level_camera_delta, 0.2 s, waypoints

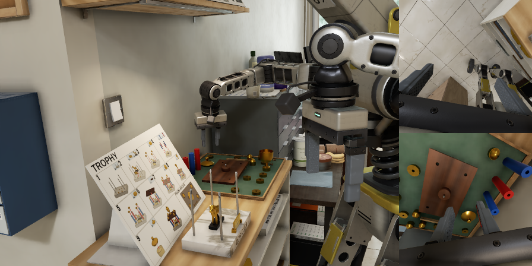R 17 381 1307, -5 97 22, -98 0 -21, 40. L 196 230 542, 0 100 0, -18 0 98, 110. Base. Camera 535, -2 25 97, 100 6 0

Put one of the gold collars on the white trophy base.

R500512553504491502500 L500500500500500500500 B500500500
